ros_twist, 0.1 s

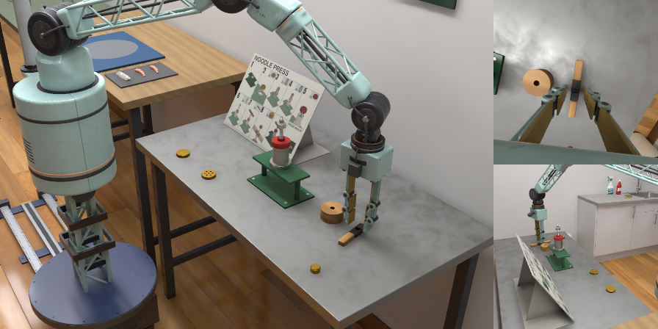R 541 -859 49, 0 0 -100, 23 -97 0, 47. Camera -496 -1828 1030, 48 72 -50, 83 -56 -1

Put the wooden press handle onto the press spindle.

twist: {linear: {x: -0.006, y: 0.004, z: -0.046}, angular: {x: 0.00, y: 0.00, z: 0.00}}
gripper: {position: 0.047}
